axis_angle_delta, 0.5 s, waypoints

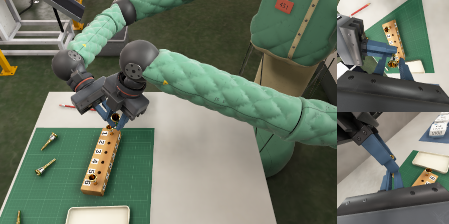R 895 -189 175, 8 90 -42, 99 -12 -6, 8. L 902 -173 201, 29 -28 -91, 4 96 -28, 34. Camera 1140 213 753, -49 -41 -77, -64 77 -1

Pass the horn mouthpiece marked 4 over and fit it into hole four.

right position: 0.0 -0.1 0.0; rotation: -0.98 0.16 0.07 0.4; gripper: 2.2
left position: 0.0 0.0 0.0; rotation: 0.42 -0.91 0.04 0.6; gripper: 1.7
